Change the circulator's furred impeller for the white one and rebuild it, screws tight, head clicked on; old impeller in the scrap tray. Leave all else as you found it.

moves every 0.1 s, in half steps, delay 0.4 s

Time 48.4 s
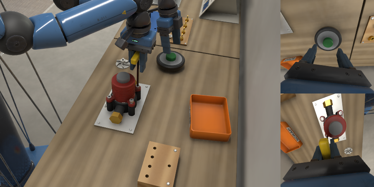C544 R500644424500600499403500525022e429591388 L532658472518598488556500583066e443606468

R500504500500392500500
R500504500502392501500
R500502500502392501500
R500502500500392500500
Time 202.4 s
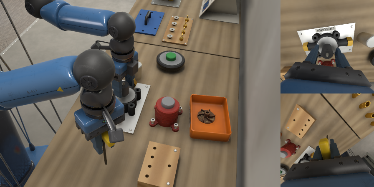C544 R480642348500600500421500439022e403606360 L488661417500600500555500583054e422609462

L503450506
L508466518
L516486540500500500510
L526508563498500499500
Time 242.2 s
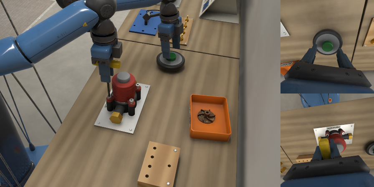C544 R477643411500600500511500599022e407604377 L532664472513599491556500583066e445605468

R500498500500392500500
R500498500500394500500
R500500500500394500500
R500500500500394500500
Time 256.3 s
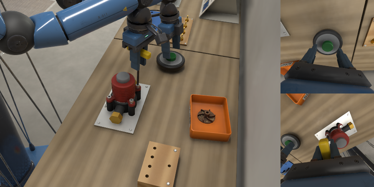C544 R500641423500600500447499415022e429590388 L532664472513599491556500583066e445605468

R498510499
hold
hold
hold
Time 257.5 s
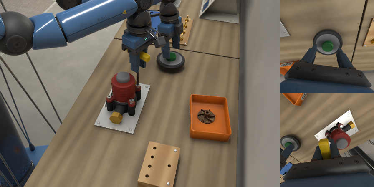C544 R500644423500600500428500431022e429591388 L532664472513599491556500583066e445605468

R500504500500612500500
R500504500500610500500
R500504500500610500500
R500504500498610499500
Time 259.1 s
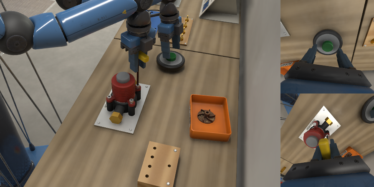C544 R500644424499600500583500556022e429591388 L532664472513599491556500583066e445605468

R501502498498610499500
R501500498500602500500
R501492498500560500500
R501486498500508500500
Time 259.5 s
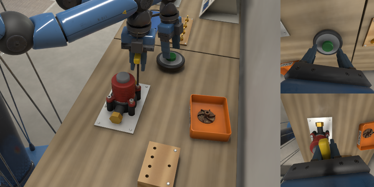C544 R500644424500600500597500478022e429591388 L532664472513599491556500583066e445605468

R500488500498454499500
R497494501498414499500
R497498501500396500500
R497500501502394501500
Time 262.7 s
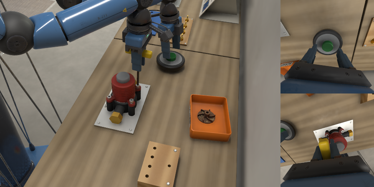C544 R500642423500600499468499405022e429591388 L532664472513599491556500583066e445605468

hold
R500504500500546500500
R499504497500592500500
R499504497500606500500
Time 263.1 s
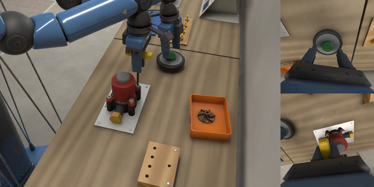C544 R500644424500600500469500405022e429590388 L532664472513599491556500583066e445605468

R498504499500608500500
R498504499498610499500
R498504499498608499500
R498504499500608500500
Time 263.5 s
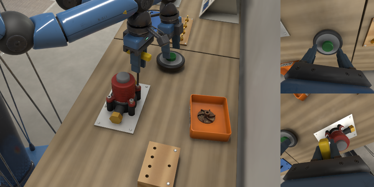C544 R500644423500600500439500420022e429591388 L532664472513599491556500583066e445605468

R500504500500610500500
R500504500500610500500
R500504500500608500500
R500504500500608500500
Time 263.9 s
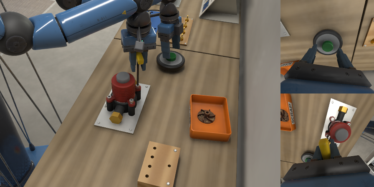C544 R500644423500600500402500480022e428591388 L532664472513599491556500583066e445605468

R500504500498610499500
R500504500499610497500
R500504500501608498500
R500504500500608500500
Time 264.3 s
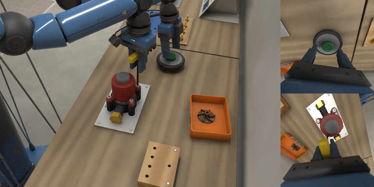C544 R500644423500600500424500565022e428591388 L532664472513599491556500583066e445605468

R500504500500610500500
R500504500498610499500
R500504500498608499500
R501504498498608499500
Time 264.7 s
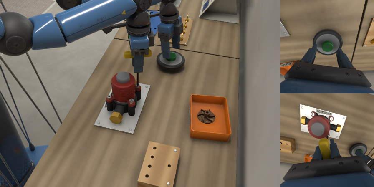C544 R499644424500600500496500600022e428591388 L532664472513599491556500583066e445605468

R501504498500608500500
R501504498500610500500
R501504498498610499500
R501504498498610499500
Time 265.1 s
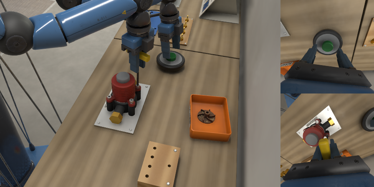C544 R500644424500600500563500578022e428591388 L532664472513599491556500583066e445605468

R501502498498608499500
R501502498498608499500
R501500498500600500500
R501492498500560500500
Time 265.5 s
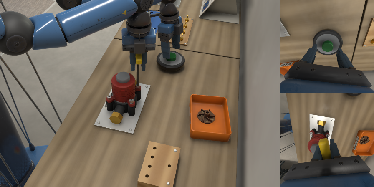C544 R500644424500600500600500497022e428591388 L532664472513599491556500583066e445605468

R501486498500508500500
R500488500498454499500
R497494501498414499500
R497498501500396500500
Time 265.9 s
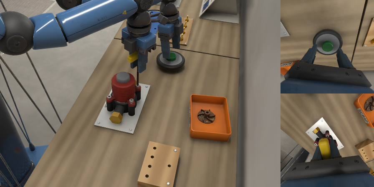C544 R500644424500600500568500426022e429591388 L532664472513599491556500583066e445605468

R498500499502392501500
R500500500500394500500
R500498500500394500500
R497498501500394500500
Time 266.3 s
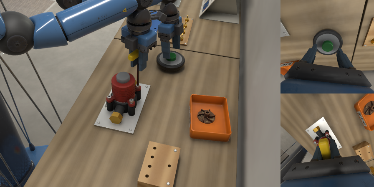C544 R500642424500600500585500447022e429591388 L532664472513599491556500583066e445605468

R498498499500394500500
R498500499500392500500
R498500499499394502500
R498500499499394502500
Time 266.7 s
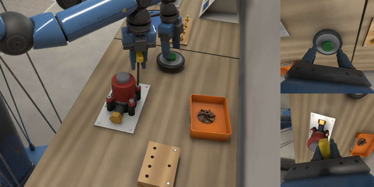C544 R500642424500600500599500515022e428591388 L532664472513599491556500583066e445605468

R500498500500394500500
R500498500500394500500
R499500497500392500500
R499500497500392500500
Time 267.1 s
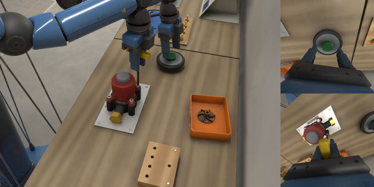C544 R500642424500600500548500587022e428591388 L532664472513599491556500583066e445605468

R500500500500394500500
R500498500500394500500
R500498500500392500500
R500500500500394500500
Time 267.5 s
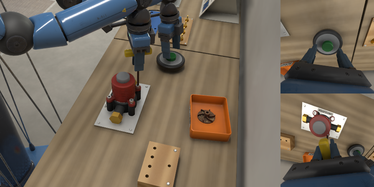C544 R500642423500600500470500595022e428591388 L532664472513599491556500583066e445605468

R500500500500394500500
R501498498500394500500
R501498498500394500500
R500500500500394500500
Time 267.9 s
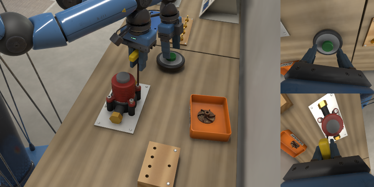C544 R500642423500600500410500543022e428591388 L532664472513599491556500583066e445605468

R501500503500392500500
R501498503500392500500
R500498500500400500500
R500500500500440500500
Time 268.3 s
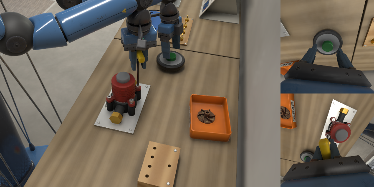C544 R500642423500600500406500465022e428591388 L532664472513599491556500583066e445605468

R500502500500480500500
R500508500500496500500
R498514499
hold
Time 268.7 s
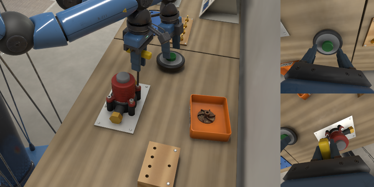C544 R500642423500600500460500408022e429591388 L532664472513599491556500583066e445605468

hold
R500504500500546500500
R501504498500592500500
R499504497500608500500
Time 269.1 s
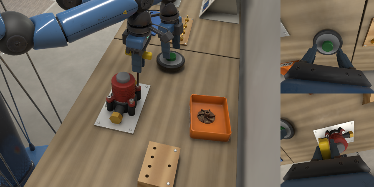C544 R500644424500600500469500405022e429591388 L532664472513599491556500583066e445605468

R498504499500608500500
R498504499498608499500
R500504500500608500500
R500504500500610500500
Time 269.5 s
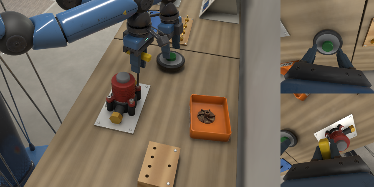C544 R500644423500600500439500421022e429591388 L532664472513599491556500583066e445605468

R500504500500610500500
R500504500500608500500
R500504500500610500500
R500504500498610499500
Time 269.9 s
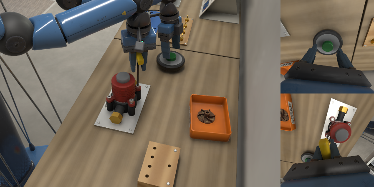C544 R500644423500600500401500489022e428591388 L532664472513599491556500583066e445605468

R500504500498610499500
R500504500501608498500
R500504500501608498500
R500504500498608499500
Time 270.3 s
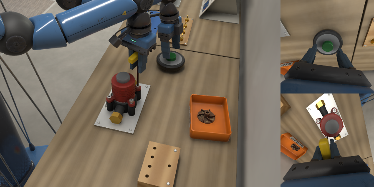C544 R500644423499600500425500566022e429591388 L532664472513599491556500583066e445605468

R502504501498610499500
R503504499500610500500
R501504498500608500500
R501504498498608499500
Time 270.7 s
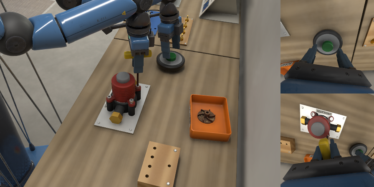C544 R499644424500600500496500600022e428591388 L532664472513599491556500583066e445605468

R501504498498608499500
R501504498498610499500
R501504498498610499500
R501504498498610499500
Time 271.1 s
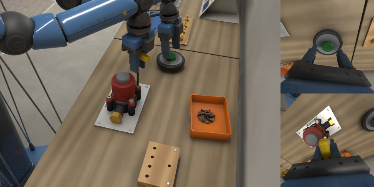C544 R500644424499600500563500578022e429591388 L532664472513599491556500583066e445605468

R501502498498608499500
R501502498498608499500
R501500498498600499500
R501492498498560499500
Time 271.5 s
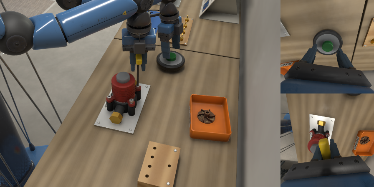C544 R500644424500600500600500497022e429591388 L532664472513599491556500583066e445605468

R501486498500508500500
R500488500500454500500
R498494499500414500500
R497498501500396500500
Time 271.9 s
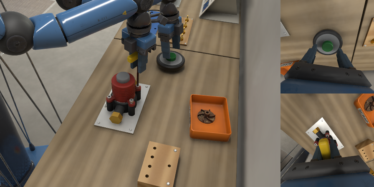C544 R500644424500600500568500426022e428591388 L532664472513599491556500583066e445605468

R499500502500392500500
R499500502500394500500
R498498499500394500500
R498498499500394500500
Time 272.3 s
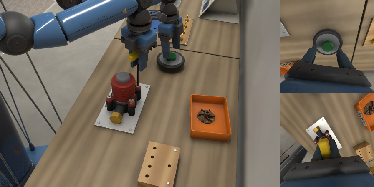C544 R500642424500600500585500447022e429591388 L532664472513599491556500583066e445605468

R498500499500394500500
R498500499500392500500
R498500499500392500500
R498498499500394500500
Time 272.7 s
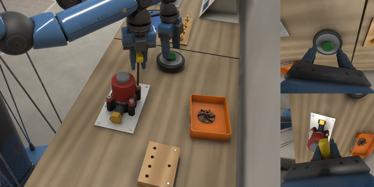C544 R500642424500600500597500525022e428591388 L532664472513599491556500583066e445605468

R498498499499394502500
R501500498499394502500
R501500498500394500500
R500498500500394500500
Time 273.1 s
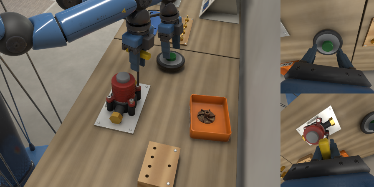C544 R500643424500600500548500588022e428591388 L532664472513599491556500583066e445605468

R498498499500392500500
R500500500500392500500
R501500498500394500500
R501498498500394500500
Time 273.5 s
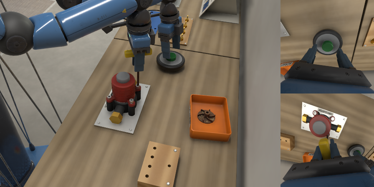C544 R500643423500600500470500595022e428591388 L532664472513599491556500583066e445605468

R500498500500394500500
R500500500500394500500
R500500500500394500500
R500498500500392500500
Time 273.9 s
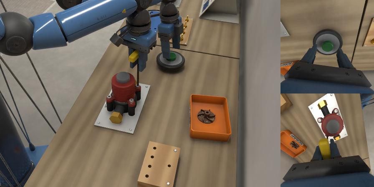C544 R500643423500600500410500543022e428591388 L532664472513599491556500583066e445605468

R502498501500392500500
R502498501500394500500
R499500502500402500500
R499500502500438500500
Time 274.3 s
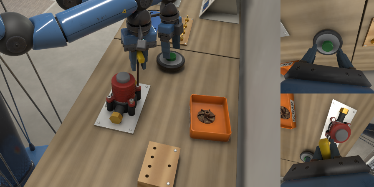C544 R500643423500600500406500465022e428591388 L532664472513599491556500583066e445605468

R500502500500478500500
R500508500
R500514500
hold
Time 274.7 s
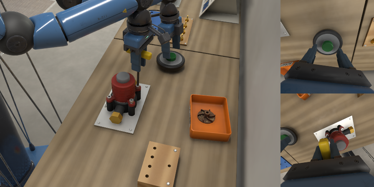C544 R500643423500600500452500412022e429591388 L532664472513599491556500583066e445605468

hold
hold
R499504497500546500500
R499504497500590500500
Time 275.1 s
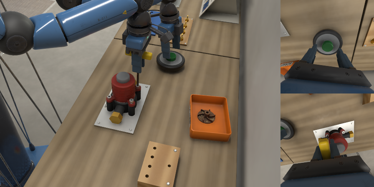C544 R500644424500600500469500405022e429591388 L532664472513599491556500583066e445605468

R499504497500606500500
R498504499500610500500
R498504499500610500500
R500504500500608500500
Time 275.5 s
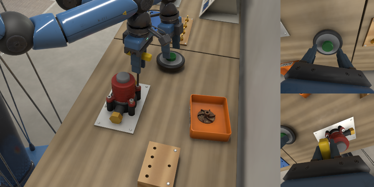C544 R500644423500600500448500415022e429591388 L532664472513599491556500583066e445605468

R500504500500608500500
R500504500500610500500
R500504500500610500500
R500504500500610500500
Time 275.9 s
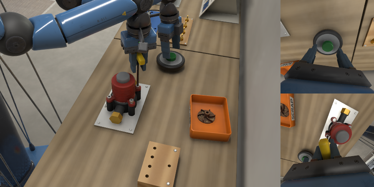C544 R500644423500600500402500480022e428591388 L532664472513599491556500583066e445605468

R500504500498610499500
R500504500498608499500
R500504500501608498500
R500504500501610498500
